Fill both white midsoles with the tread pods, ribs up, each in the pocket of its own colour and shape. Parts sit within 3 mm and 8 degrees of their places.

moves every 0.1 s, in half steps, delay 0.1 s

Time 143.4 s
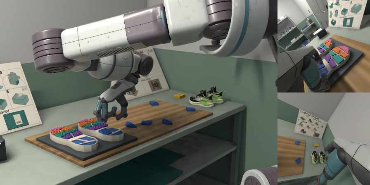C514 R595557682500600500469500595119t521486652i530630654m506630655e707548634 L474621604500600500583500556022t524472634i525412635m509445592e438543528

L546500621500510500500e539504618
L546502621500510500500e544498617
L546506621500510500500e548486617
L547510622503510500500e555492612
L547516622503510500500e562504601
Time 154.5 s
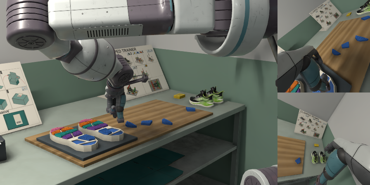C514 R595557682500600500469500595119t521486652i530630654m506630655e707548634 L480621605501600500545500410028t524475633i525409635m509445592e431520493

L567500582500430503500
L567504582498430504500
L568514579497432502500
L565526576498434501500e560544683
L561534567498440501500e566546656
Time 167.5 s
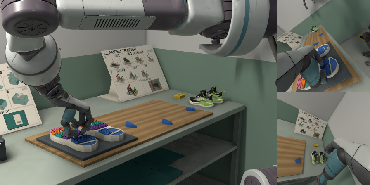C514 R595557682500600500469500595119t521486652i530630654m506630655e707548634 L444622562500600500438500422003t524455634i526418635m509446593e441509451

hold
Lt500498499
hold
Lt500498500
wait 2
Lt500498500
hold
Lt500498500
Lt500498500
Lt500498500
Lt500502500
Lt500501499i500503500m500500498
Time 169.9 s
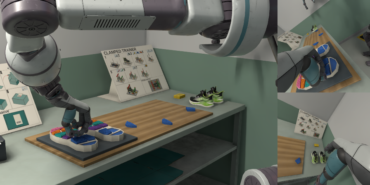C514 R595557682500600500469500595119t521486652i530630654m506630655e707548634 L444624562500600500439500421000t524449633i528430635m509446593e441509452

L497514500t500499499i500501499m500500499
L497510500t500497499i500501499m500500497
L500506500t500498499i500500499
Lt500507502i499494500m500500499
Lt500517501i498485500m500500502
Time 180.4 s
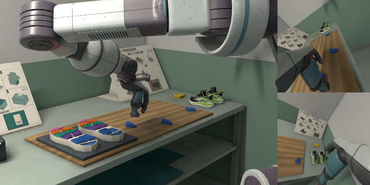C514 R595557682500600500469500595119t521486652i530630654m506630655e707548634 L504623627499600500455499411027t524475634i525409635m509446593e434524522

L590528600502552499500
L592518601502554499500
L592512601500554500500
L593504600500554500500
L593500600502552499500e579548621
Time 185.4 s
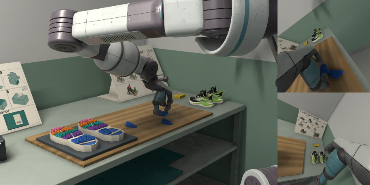C514 R595558682500600500469500595119t521486652i530630654m506630655e707548634 L520628645501600499456500410021t524471634i526414635m509444579e438533537

L414476407500428503500
L411474402498426501500e477494377
L408476402498424501500e483484388
L408484402498424501500e490482400
L408498399498424501500e494484412
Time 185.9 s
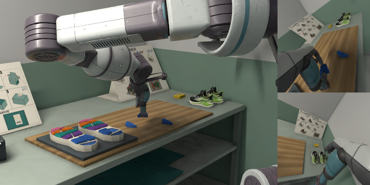C514 R595557682500600500469500595119t521486652i530630654m506630655e707548634 L497621621501600500520500402021t524471634i526414635m509444579e433531505

L413498408497428502500
L420502415497434502500
L434500430497446502500
L447504443497456502500
L463508461497468502500
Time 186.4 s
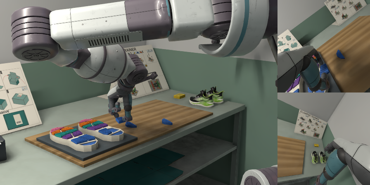C514 R595557682500600500469500595119t521486652i530630654m506630655e707548634 L477620599501600501570500429021t524471634i526414635m509444579e432527489

L476514475497480502500
L489512488497490500500
hold
L500502500498500501500
hold
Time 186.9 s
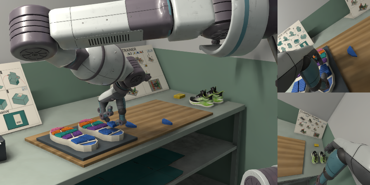C514 R595557682500600500469500595119t521486652i530630654m506630655e707548634 L472622594501600500579500439021t524471634i526414635m509444579e432527487

hold
L502508499500498500500
L502516499
L502520499500498500500
L500516500
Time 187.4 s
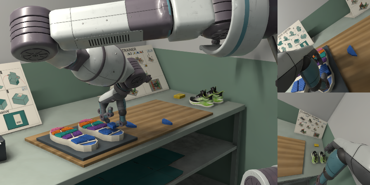C514 R595557682500600500469500595119t521486652i530630654m506630655e707548634 L472624594500600500579500439021t524471634i526414635m509444579e432528489

L500512500
L500508500t500496499i500505499
Lt500499500i500502500
Lt500501500i500499500
hold
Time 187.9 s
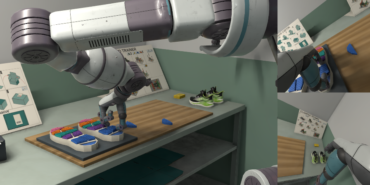C514 R595557682500600500469500595119t521486652i530630654m506630655e707548634 L472627594500600500580500440021t524471634i525414636m509444579e432529489

Lt500501500i500498500
Lt500502500i500497500m500500501
Li499497500m500501506
Lm500500507
Lm500500507
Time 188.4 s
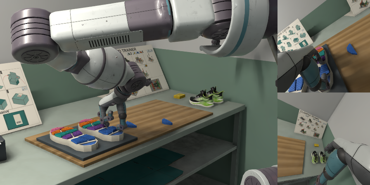C514 R595557682500600500469500595119t521486652i530630654m506630655e707548634 L472627594500600500580500440025t524473634i525411636m509445582e432529489

Lm500500507
Lm500501506
Lm500501505
hold
hold
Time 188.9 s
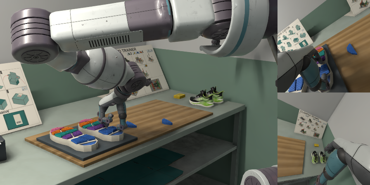C514 R595557682500600500469500595119t521486652i530630654m506630655e707548634 L472627594500600500580500440025t524474634i525410636m509446593e432529489

L501500502495502504500
L501500502490504507500t500497499i500502499
L502500503487504510500t500494499i501506499
L502500503487504510500i501505500
L501500502492504506500i501505500
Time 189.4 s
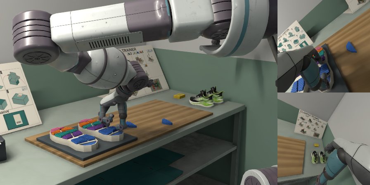C514 R595557682500600500469500595119t521486652i530630654m506630655e707548634 L472627594494600492578500437021t524471633i525413635m509446593e432531494

Lt500500499i500501499
Lt500498499i500503498m500500497
Lt501496498i501505497m500501496
hold
L500490500t501494498i501506498m500500496
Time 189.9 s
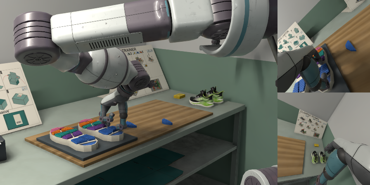C514 R595557682500600500469500595119t521486652i530630654m506630655e707548634 L472627594493599491577500437020t525471633i526414635m509446589e432531495

L500480500502500499500m500500496
L499476498510496493500t500495499m500500496
L498480497518494487500m500500496
L498488497514496489500
Lm500500496
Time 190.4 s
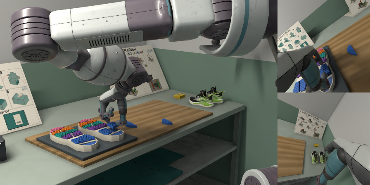C514 R595557682500600500469500595119t521486652i530630654m506630655e707548634 L472622594499600499579500439020t525471634i525414635m509446583e432528488

L500500500
Lm500499497
hold
L500508500500502500500
L500518500500504500500m500499499
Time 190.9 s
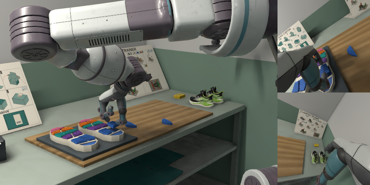C514 R595557682500600500469500595119t521486652i530630654m506630655e707548634 L472622594500600500579500438021t525471634i525414635m509445580e432528487

L500520500
L500516500
L500512500
L500508500t500496498i501504499
L500504500t500499500i500501500
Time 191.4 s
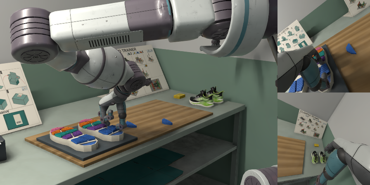C514 R595557682500600500469500595119t521486652i530630654m506630655e707548634 L472626594500600500578500437021t525471634i526414635m509444579e433529488

Lt500501500i500499500
hold
Lt500502500i500499500
Lt500503500i500497500m500501504
Lt500502500m500500507
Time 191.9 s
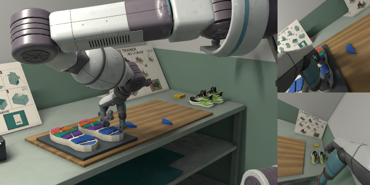C514 R595557682500600500469500595119t521486652i530630654m506630655e707548634 L472627594500600500578500437024t525473634i525413635m509445580e433529488

Li499498500m500500507
Lm500500508
Lm500500506
Lm500501505
Lm500500503
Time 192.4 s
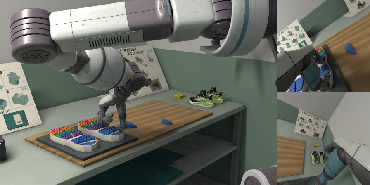C514 R595557682500600500469500595119t521486652i530630654m506630655e707548634 L472627594500600500578500437025t525474634i525411635m509445591e433529488

hold
L500498500m500500501
L500488500e499488498
L501478502500502500500t499498499i500502500
L508472507500508500500t500494499i501505500
L517478512499516498500t500497499i500502499m500500499
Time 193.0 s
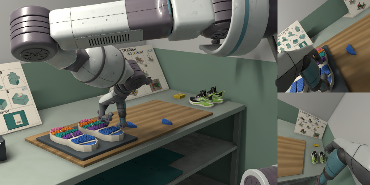C514 R595557682500600500469500595119t521486652i530630654m506630655e707548634 L473623594500600500577500436024t524473633i525412635m509446593e432527488

L529484525500530500500t500499500i500501500m499500500
L543494540502544499500t500498500i500501500
L560500553502560499500t500501500
L573500563502572499500t500501500i500501500m500500501
L580500570502580499500t500501500m501500500e497506550
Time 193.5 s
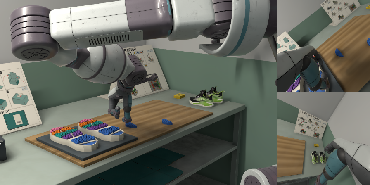C514 R595557682500600500469500595119t521486652i530630654m506630655e707548634 L484621603500600500548500412019t524470633i525415635m508446593e432528493

L583502573502584499500t500497500i500502500m501500499
L584504574500584497500t500499500i500501500m501500500
L584508574500584497500
L579514571500580497500t500499500m500500501
L575520566500576497500e512492609
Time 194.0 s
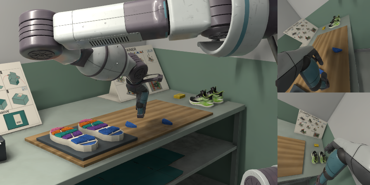C514 R595557682500600500469500595119t521486652i530630654m506630655e707548634 L505622622499600499476499403018t524469633i525416635m509446593e433530513

L568520564500570497500e517486612
L565518559500564497500e523476616
L559518551500558497500e526480608
L551514547502550499500e529494591
L541512537502540499500e525510566
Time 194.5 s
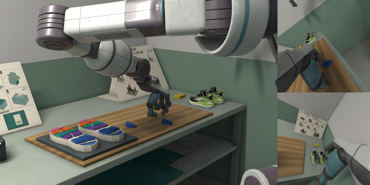C514 R595558682500600500469500595119t521486652i530630654m506630655e707548634 L522627637499600500426499433016t525468633i525416635m509446593e439527541

L528514524502528499500e519516546
L516514511499516498500
hold
L501500502
hold
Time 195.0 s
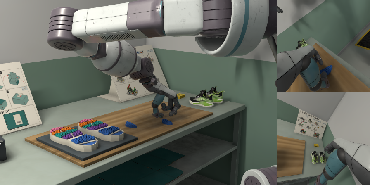C514 R595557682500600500469500595119t521486652i530630654m506630655e707548634 L527630641500600500415500447016t525468633i525416635m509446593e442529548

hold
L498512501
L498522501
L500526500
L500520500t500499500i500501500
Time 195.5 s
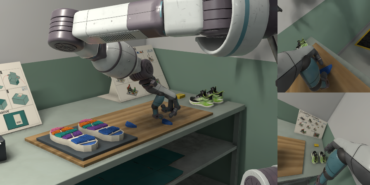C514 R595557682500600500469500595119t521486652i530630654m506630655e707548634 L527633641500600499415500447016t525468633i525416635m509446593e443531549

L500512500t500496500i501504500
L500506500
L500502500t499496500i500504500
Li500504500
Lt500503500i499500500
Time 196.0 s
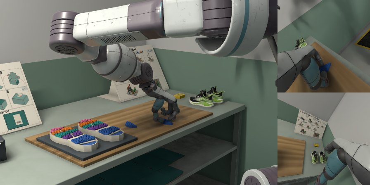C514 R595557682500600500469500595119t521486652i530630654m506630655e707548634 L527635641500600500415500447011t524464633i526420635m509446593e443532549

Lt500501499i500502499m500500499
L500500500t501498498i501503498m500501496
L500490500t501496498i501504498
L499478498m500500496
L493466490501496502500t500495499i501505499m500500496
L483460480500490500500m500500496e484468469
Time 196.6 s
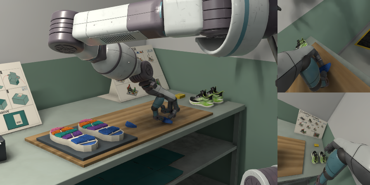C514 R595557682500600500469500595119t521486652i530630654m506630655e707548634 L526631641500600500416500446011t525465633i527421635m509446588e442530547

L469466466500478500500m500500496
L456478448500468500500t500494498i500506498m500500496
L440484427500458500500
L426478416500450500500m500500496
L419474406500444500500
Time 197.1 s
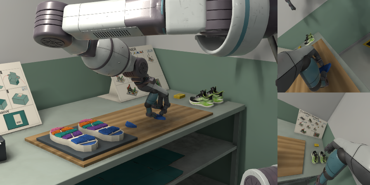C514 R595557682500600500469500595119t521486652i530630654m506630655e707548634 L513624626500600500437500423011t524465633i526421635m509446582e434524524

L418478402499442498500
L419484403500440500500m500499498
L418492404498440501500
L418498404498442501500
L418500404498442501500
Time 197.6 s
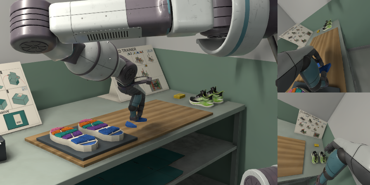C514 R595557682500600500469500595119t521486652i530630654m506630655e707548634 L492621601500600500485500401011t524465633i526421635m509445579e432522484

L416502403500440500500
L416502403500440500500
L416502403498442501500e530472397
L419500406498442501500e535478403
L424500412498444501500
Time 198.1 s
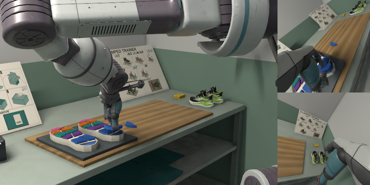C514 R595558682500600499469501595119t521486652i530630654m506630655e707549634 L470621575501600500537500407011t524465633i526421635m509445579e440514455

L430498420498450501500
L441504429497458500500
L453504445498466501500
L468508464498478501500
L482512479498486501500
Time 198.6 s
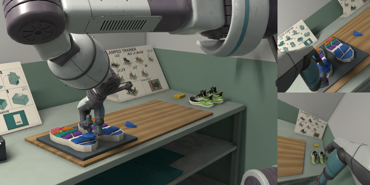C514 R595557682500600500469500595119t521486652i530630654m506630655e707548634 L456621559500600501567500426011t524465633i526421635m509445579e447510441

L490510490
L496504498498498501500
hold
hold
L500508500503498498500
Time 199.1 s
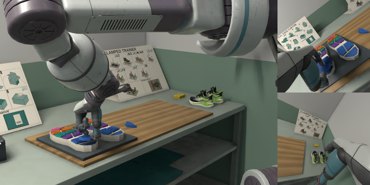C514 R595557682500600500469500595119t521486652i530630654m506630655e707548634 L454622558500600500569500428011t524465633i526421635m509445579e446510441

L499516498505496494500
L499518498
L499516498503498498500
L502510499
L503506500t501496498i501505498m500499500
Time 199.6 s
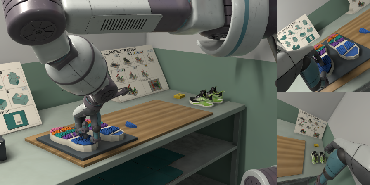C514 R595557682500600500469500595119t521486652i530630654m506630655e707548634 L454626557503600503571500429011t524465633i526421635m509445579e446511442

L501504502t500499499i500502499m500499500
Lt500501500i500499500m500501500
Lm500501500
Lt500501500i500498500
Lt500502500
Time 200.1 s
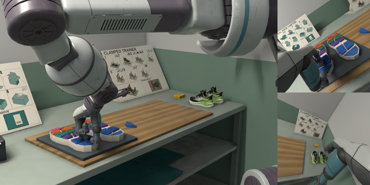C514 R595557682500600500469500595119t521486652i530630654m506630655e707548634 L454627558503600503571500429013t524466633i526420635m509445579e446511442

Lt500502500i500497500
Lt500501500
Li499498500
Li499498500
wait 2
Li500500501
hold
L500496500498500501500
L501484502495500504500
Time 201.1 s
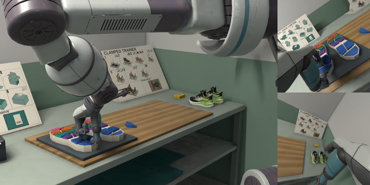C514 R595557682500600500469500595119t521486652i530630654m506630655e707548634 L454626558503600503571500429016t524467633i526417636m509445579e446511442

L504476505494504505500t500501500i500498500m500500502
L508472514495510504500m500500507
L515478529498520501500m500500507
L522488549500534500500m500500508
L529498568500550500500m500500507
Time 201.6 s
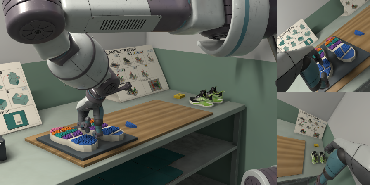C514 R595557682500600500469500595119t521486652i530630654m506630655e707548634 L457621563500600500560500420017t524468633i526415636m509446586e445510445

L536500588500564500500m500500506
L543500600502570499500
L544500602502572499500
L544500597502570499500
L540498593502566499500m500500501
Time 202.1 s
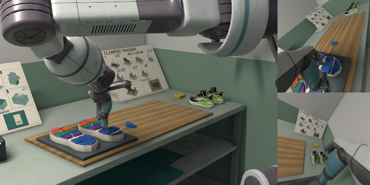C514 R595557682500600500469500595119t521486652i530630654m506630655e707548634 L468621587499600499503499400017t524468633i526415636m509446592e437516464

L538498587502562499500
L537500585502560499500e480526593
L537500585502560499500
L536500588500560500500
L541514587499564498500
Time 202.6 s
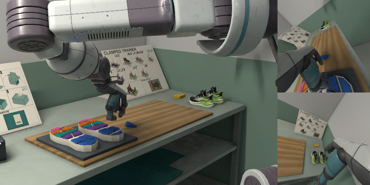C514 R595557682500600500469500595119t521486652i530630654m506630655e707548634 L478621610499600500450499413017t524468633i526415636m509446593e432523489

L542526591499566498500
L537532582502558499500
L532534566502548499500e512534606
L521528544500534500500
L515520529500522500500
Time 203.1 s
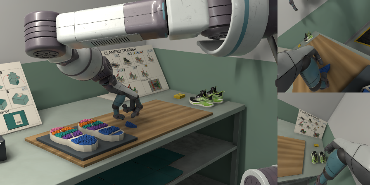C514 R595558683500600500469501595119t521486652i530630654m506630655e707548634 L487629629500600499416500446017t524468633i526415636m509446593e434532519

L507510512501512502500
L502504503
hold
hold
L500512500
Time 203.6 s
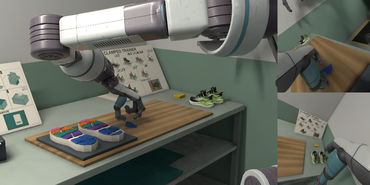C514 R595557682500600500469500595119t521486652i530630654m506630655e707548634 L488630631500600500413500450017t524468633i526415636m509446593e435533522

L500522500
L500526500
L498518501t500498500i500502499
L500512500t500495500i500506500
L500506500
